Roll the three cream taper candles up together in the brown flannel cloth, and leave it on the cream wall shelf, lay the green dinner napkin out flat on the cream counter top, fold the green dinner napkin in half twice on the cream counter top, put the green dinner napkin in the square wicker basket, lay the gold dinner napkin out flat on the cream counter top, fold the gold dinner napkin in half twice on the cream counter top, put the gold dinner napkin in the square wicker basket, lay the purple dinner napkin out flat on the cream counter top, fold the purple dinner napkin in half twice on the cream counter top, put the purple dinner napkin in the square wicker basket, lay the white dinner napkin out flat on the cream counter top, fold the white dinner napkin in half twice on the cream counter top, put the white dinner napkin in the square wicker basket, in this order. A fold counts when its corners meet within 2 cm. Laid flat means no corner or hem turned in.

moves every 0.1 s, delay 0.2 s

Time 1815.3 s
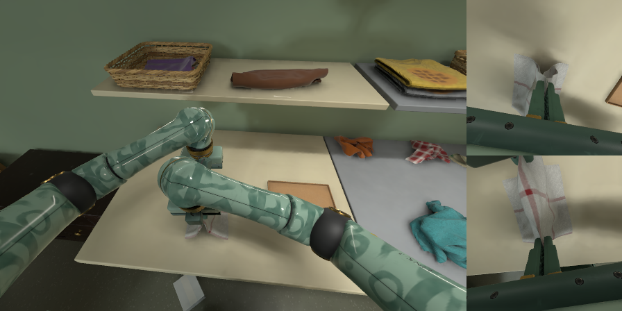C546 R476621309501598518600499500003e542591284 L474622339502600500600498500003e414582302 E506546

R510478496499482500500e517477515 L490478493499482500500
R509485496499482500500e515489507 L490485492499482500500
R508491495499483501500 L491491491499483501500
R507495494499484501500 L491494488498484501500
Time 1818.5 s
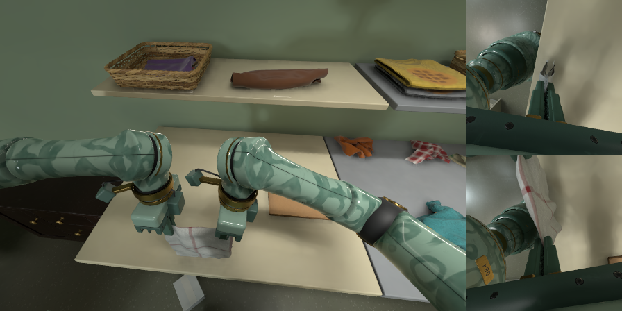C546 R491609292481597487511516598003e565587287 L459610294499599485511516598003e388559298 E506546

hold
hold
hold
hold
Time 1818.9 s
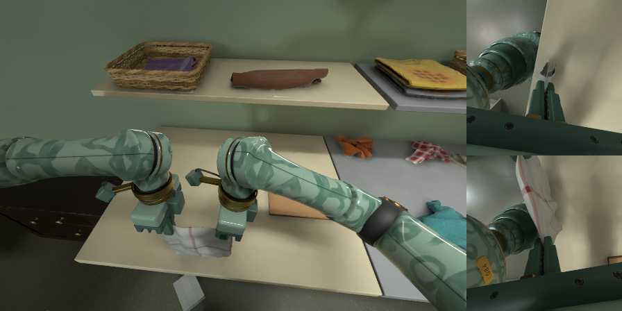C546 R491609292481597487511516598003e565587287 L459610294499599485511516598003e388559298 E506546

R500503497499500500500 L500502498499500501500
R500507495498500500500 L499504496498500501500
R500510495498500500500 L499505495498500500500
R500511495498500500500e498513491 L499506495498500500500
R500511498 L500507498
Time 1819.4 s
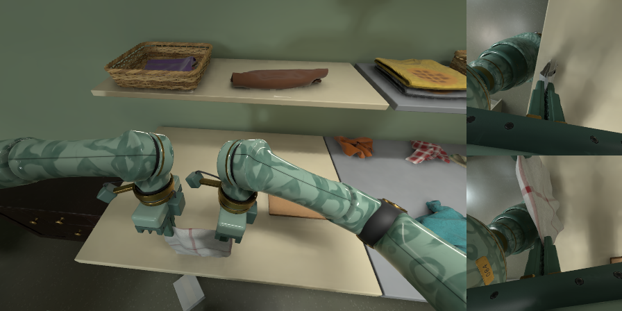C546 R491611291481597485511517598003e565588286 L459611293498599483511517598003e388560298 E506546

R500509502 L501507502500499500500
R501507505501500500500 L501506505501499500500
R501507506502500500500 L500506506502500500500
R501505507 L500504506
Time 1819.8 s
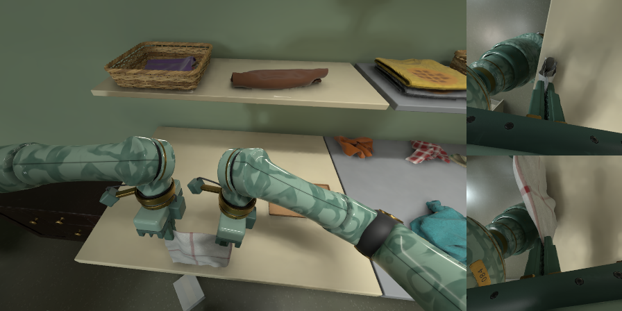C546 R491615290481597484511519598003e565592283 L459614292498598481511519598003e388562297 E506546

R501503507 L501503507
R501503508501500500500 L501502509501500500500
R501502509 L501502510e501505499
R501501511501500500500 L501501510
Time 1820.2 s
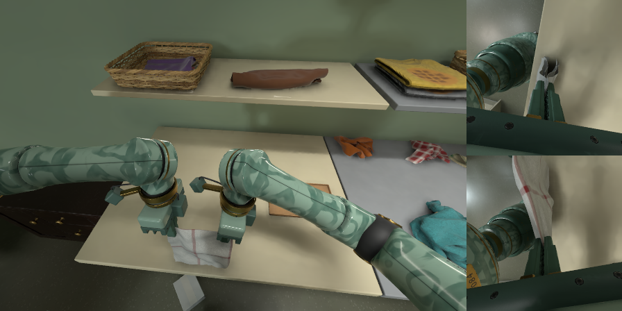C546 R491618293481597485512517598003e565594282 L459616295498599483511517598003e389563297 E506546

R501501511 L501501511501500500500
R501502512501499500500 L501501512
R502502513 L502501512501500500500
R502501512501500500500 L502501512
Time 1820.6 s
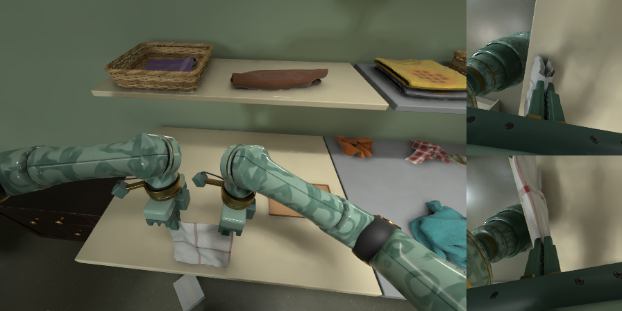C546 R492619298481597486512516598003e564594282 L459617300498599484511516598003e390564297 E506546

R501501512 L501502513501500499500
R501502512501500500500 L501502513502499499500
R501503512e500497503 L501503513
R501504513501500500500 L502504514500500500500
